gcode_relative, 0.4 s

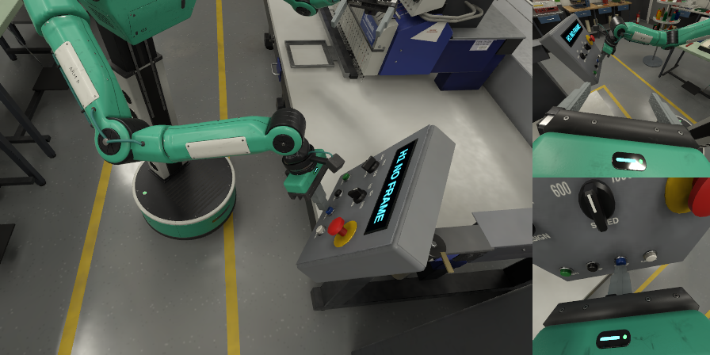R 830 -160 1127, 55 9 -83, 16 -99 0, 0. L 642 217 1323, 14 -90 -41, -98 -8 -16, 110. Camera 922 -536 1728, -32 47 -82, 78 63 6

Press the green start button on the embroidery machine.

T1 G91 G1 X-31.5 Y51.8 Z11.0
T2 G91 G1 X-1.3 Y-0.9 Z0.7
